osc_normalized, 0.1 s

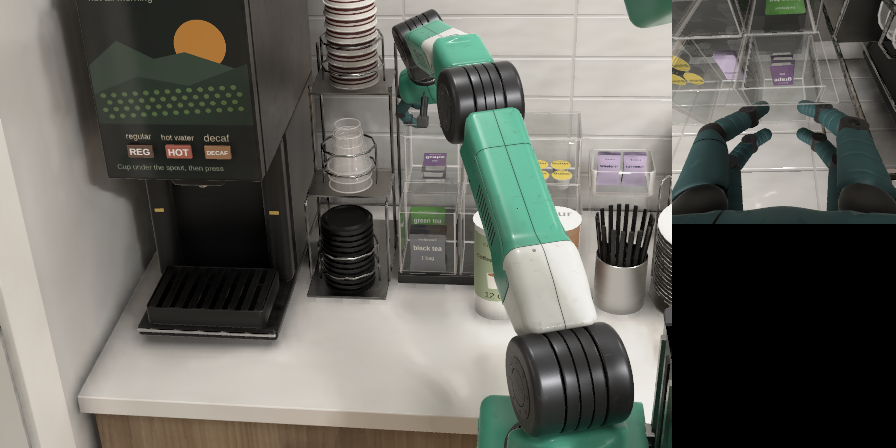R 273 -759 267, 0 -62 -79, 100 -1 0, 30, tips 18 -23 147, 18 23 146, -18 23 147, -18 -23 147. Camera 125 1022 1091, 16 -85 -50, -99 -15 -6

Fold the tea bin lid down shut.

[-0.001, 0.012, 0.001, 0.000, 0.000, 0.000, 0.53, 0.000, 0.000, 0.000, 0.000, 0.000, 0.000, 0.000, 0.000, 0.000, 0.000, 0.000, 0.000]
